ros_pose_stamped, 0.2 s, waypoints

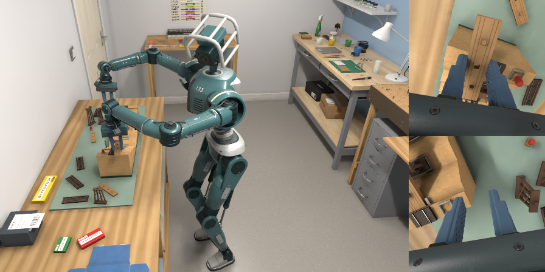R 525 -399 178, 5 13 -99, 90 -44 -1, 30. L 541 106 192, 0 -1 -100, 99 -15 0, 25. Base. Camera 598 1407 1047, -29 -79 -54, -94 35 0
right_pose: {position: {x: 0.5247, y: -0.3994, z: 0.1779}, orientation: {x: -0.847, y: -0.527, z: -0.057, w: 0.043}}
right_gripper: {position: 0.0301}
left_pose: {position: {x: 0.5407, y: 0.1061, z: 0.1917}, orientation: {x: 0.760, y: 0.650, z: -0.003, w: 0.004}}
left_gripper: {position: 0.0252}
base: {forward: 0.0000, left: 0.0000, turn_left: 0.000}

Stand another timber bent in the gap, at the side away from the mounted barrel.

right_pose: {position: {x: 0.5580, y: -0.4441, z: 0.1753}, orientation: {x: -0.871, y: -0.491, z: -0.022, w: 0.017}}
left_pose: {position: {x: 0.5451, y: 0.0550, z: 0.1912}, orientation: {x: 0.779, y: 0.627, z: -0.002, w: 0.006}}
left_gripper: {position: 0.0194}
base: {forward: -0.0001, left: -0.0001, turn_left: 0.000}
